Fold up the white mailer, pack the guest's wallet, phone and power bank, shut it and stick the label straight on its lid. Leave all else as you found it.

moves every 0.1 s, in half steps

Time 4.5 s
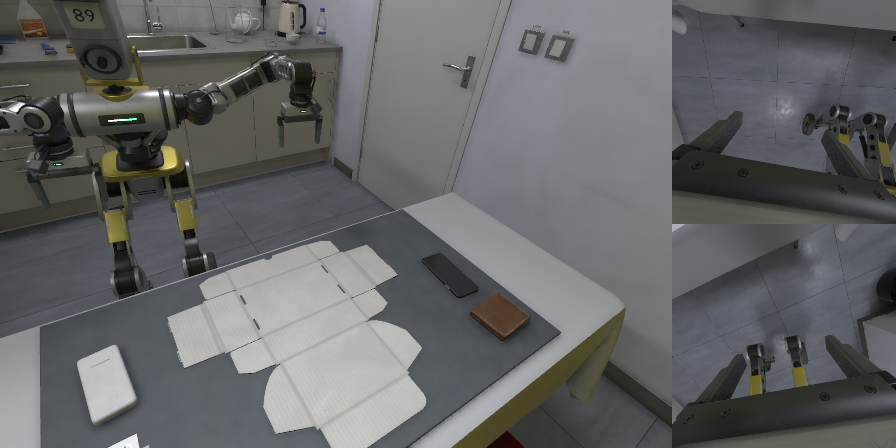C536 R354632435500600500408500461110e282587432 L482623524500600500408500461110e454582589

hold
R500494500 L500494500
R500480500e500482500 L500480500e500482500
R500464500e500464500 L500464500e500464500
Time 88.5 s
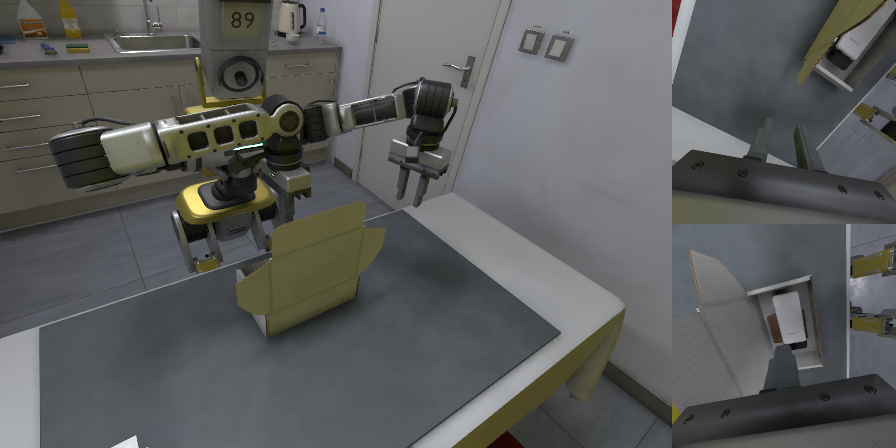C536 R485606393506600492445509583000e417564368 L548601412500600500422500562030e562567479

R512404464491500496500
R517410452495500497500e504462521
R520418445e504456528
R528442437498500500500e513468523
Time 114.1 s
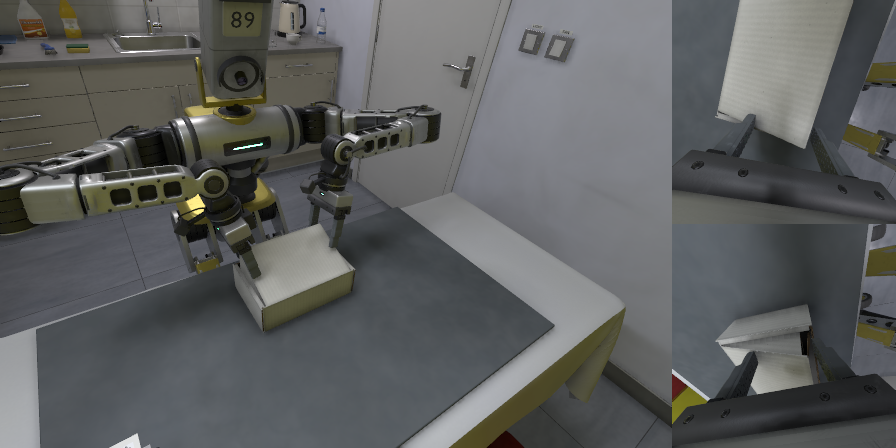C536 R464637394525597502448512584076e384581363 L503638421489597478442512580077e566583478

R495514513513496525500 L490514508528504504500
R498516510507496522500 L491514504523504499500
R501516506507496516500 L493516503516504500500
R501516504508496512503 L496514501512504501503
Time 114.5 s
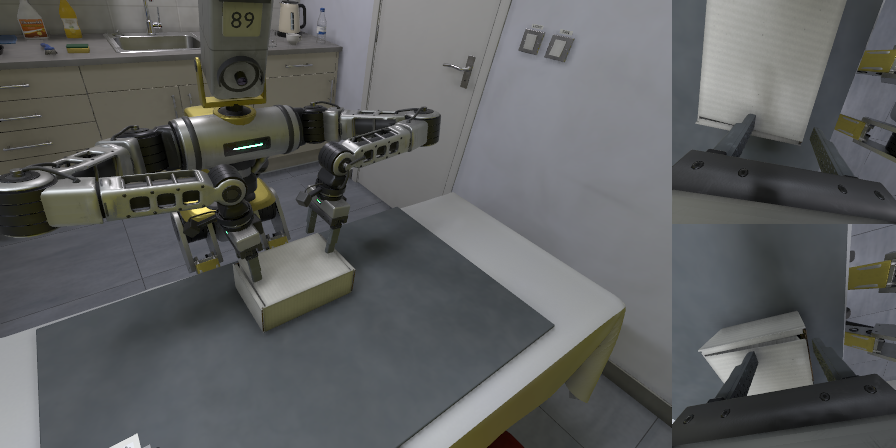C536 R464640396511599507445500583076e392581361 L502640421489599492443500583077e564582471

R501512504507498508500 L498512500510502502500
R502508502 L498508500
L500504500502500502500
R500504500502500500500
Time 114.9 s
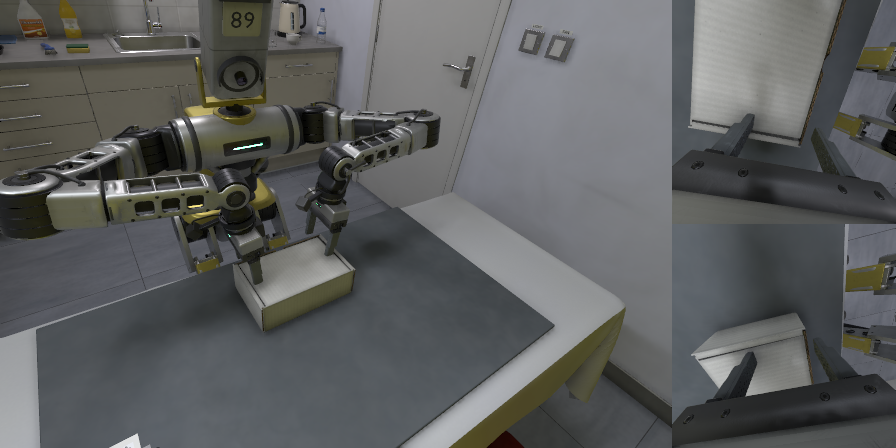C536 R464642396508599510445496583079e394581361 L501642422487599497444496583080e564583470

hold
hold
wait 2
R498494500 L502492500
R495480497 L504480501502496500460
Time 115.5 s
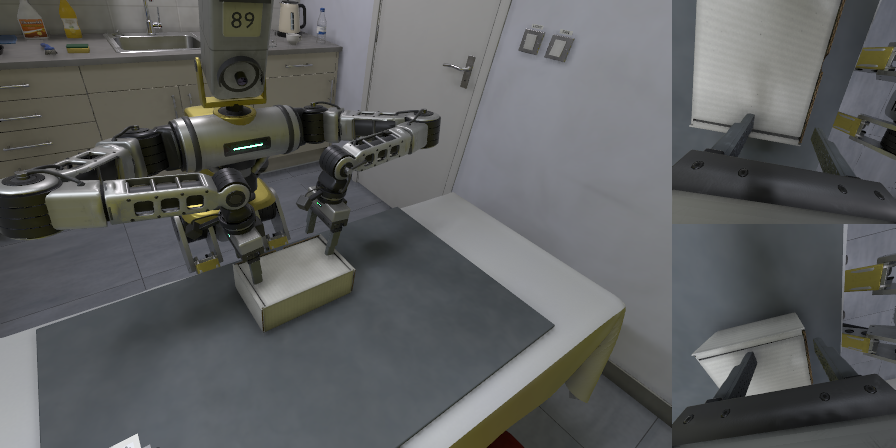C536 R464641396508599511444496583079e394581361 L502641422487599497444495583077e564583470

R487454485 L510462502502484498460
R478436469498500500460 L518450504502468498466
R462444438491500496460 L526454504502450498500
R450462409483502492460 L534464501505438497500
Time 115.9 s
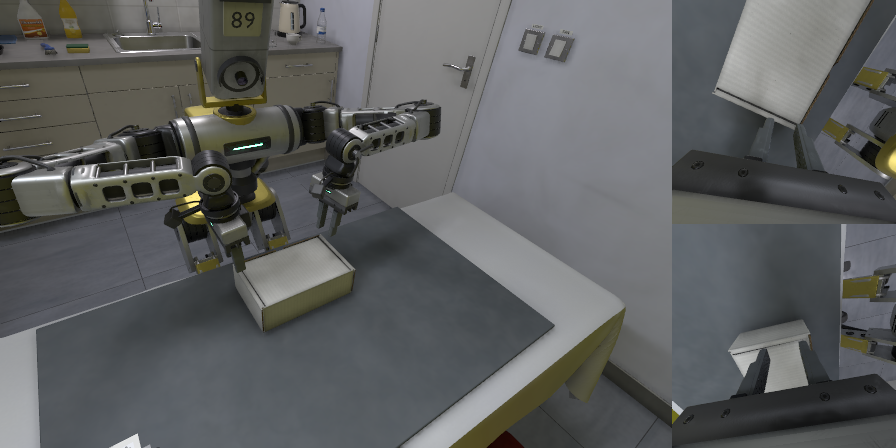C536 R457629386510599506445501583039e385578363 L506631423490599495422495563028e564578474

R443482389476502489489e406510528 L539476498507432495500e503478525
R442498381470502487500e406518535 L543486499507430495500e503482525
R441504378466504486500e411528540 L541492501505430497500e503486525
R441504376465504484500e417534543 L539494500505432497500e502492521
